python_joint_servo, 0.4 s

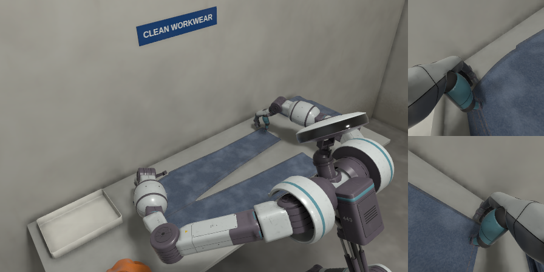R joints 87 50 -55 69 60 -56 14, 923 -474 850, 0 0 -100, 100 1 0, 50, tips 21 23 153, 30 93 155, 6 94 154. L joints 91 59 -68 82 61 -53 27, 866 451 851, 0 -1 -100, -100 0 0, 50, tips 21 -23 153, 30 -93 154, 6 -93 154. Torso joints 424. Base. Camera -425 934 2176, 67 -46 -58, -59 -80 -4
right.servo_j([1.525, 0.873, -0.967, 1.199, 1.047, -0.972, 0.248])
right.gripper.move(0.050)
right.move_thumb(0.021, 0.023, 0.153)
right.move_index(0.030, 0.093, 0.155)
right.move_middle(0.006, 0.094, 0.154)
left.servo_j([1.589, 1.022, -1.186, 1.437, 1.062, -0.918, 0.477])
left.gripper.move(0.050)
left.move_thumb(0.021, -0.023, 0.153)
left.move_index(0.030, -0.093, 0.154)
left.move_middle(0.006, -0.093, 0.154)
torso.move(0.424)
base.move(0.000, 0.000, 0.000)

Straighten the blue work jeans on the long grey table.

right.servo_j([1.519, 0.872, -0.966, 1.198, 1.044, -0.965, 0.249])
right.move_thumb(0.022, 0.022, 0.153)
left.servo_j([1.582, 1.020, -1.186, 1.434, 1.056, -0.910, 0.479])
left.move_index(0.030, -0.093, 0.155)
left.move_middle(0.006, -0.094, 0.154)
